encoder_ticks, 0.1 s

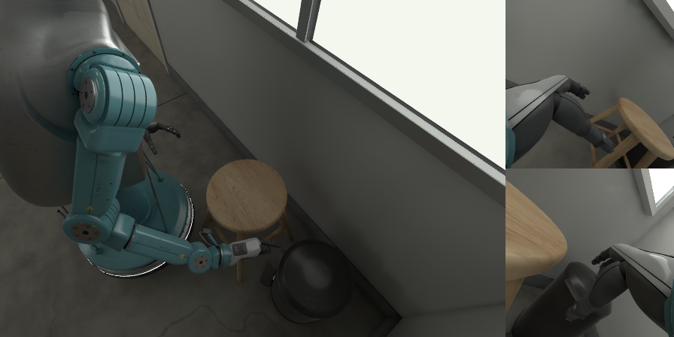R joints -17 -3 36 87 -35 20 50, 298 -474 432, 44 -22 -87, 78 -38 50, 71, tips 15 -11 123, 15 106 123, 6 44 76. L joints -18 23 -33 86 7 36 73, 247 67 479, 26 -94 -25, -96 -28 6, 96, tips 15 12 123, 21 -106 124, 4 -106 125. Torso joints 86. Camera 122 -638 1292, 33 42 -84, 80 -60 1
1854,2019,2456,3034,1648,2274,2616,71,15,-11,123,15,106,123,6,44,76,1838,2310,1667,3022,2128,2462,2880,96,15,12,123,21,-106,124,4,-106,125,86

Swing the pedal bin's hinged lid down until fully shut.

1754,1996,2409,3167,1742,2223,2558,72,15,-12,123,15,106,123,6,44,75,1838,2310,1667,3022,2128,2461,2880,96,15,12,123,21,-106,124,4,-106,125,86
